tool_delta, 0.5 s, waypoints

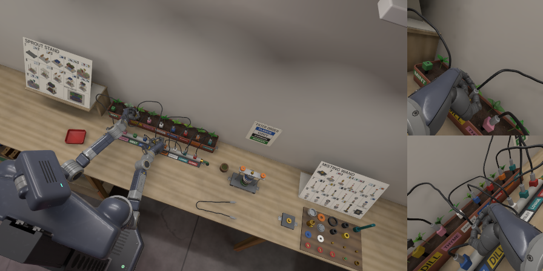R -106 1383 791, -27 38 88, 95 -2 30, 1, tips 18 34 106, 18 57 108, 6 45 62, -10 43 56, -22 42 51. L -227 1328 938, 76 41 50, 54 3 -84, 2, tips 18 -34 106, 19 -56 109, 7 -45 63, -10 -43 56, -22 -41 51. Base. Camera 1471, 13 85 51, 99 -15 0

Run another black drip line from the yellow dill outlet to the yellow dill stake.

R492496504498502495499t502520488i504480487m500500501r500500499l500500500 L492498498501502501499t503483491i505520484m500500500r500500500l501501501 B500500500
